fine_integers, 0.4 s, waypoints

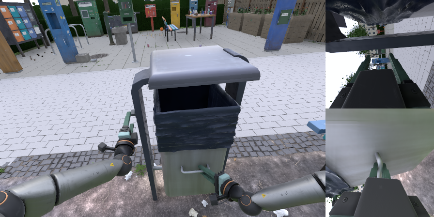R 553 10 501, 83 45 -34, -38 0 -92, 12. L 677 307 720, 100 0 1, 1 -1 -100, 56. Camera 136 163 1124, 83 0 -55, -5 -100 -7
55275,1049,50122,-15914,11570,-5918,1192,67654,30721,71992,-12112,11966,-12182,5607

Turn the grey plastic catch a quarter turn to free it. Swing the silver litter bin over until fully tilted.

61267,752,54122,-15694,11228,-6355,48,63686,31531,71992,-12058,11967,-12289,5607
